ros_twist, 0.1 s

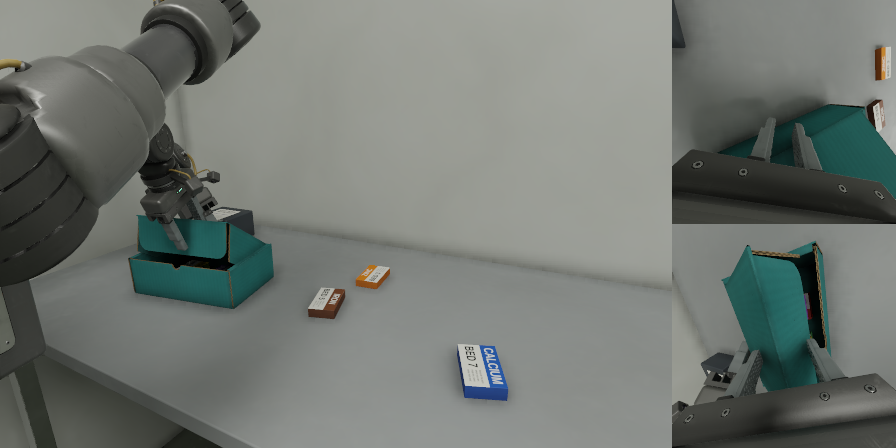R 564 -9 134, 40 0 -92, -92 1 -40, 62. L 698 23 72, 10 -46 -88, -48 -80 36, 25. Base. Camera -129 -592 403, 89 34 -29, 35 -94 -4

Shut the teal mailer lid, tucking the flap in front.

right_twist: {linear: {x: -0.015, y: -0.005, z: -0.053}, angular: {x: -0.07, y: -0.40, z: -0.04}}
right_gripper: {position: 0.062}
left_twist: {linear: {x: 0.000, y: 0.000, z: 0.000}, angular: {x: 0.00, y: 0.00, z: 0.00}}
left_gripper: {position: 0.025}
cmd_vel: {linear: {x: 0.000, y: 0.000}, angular: {z: 0.00}}
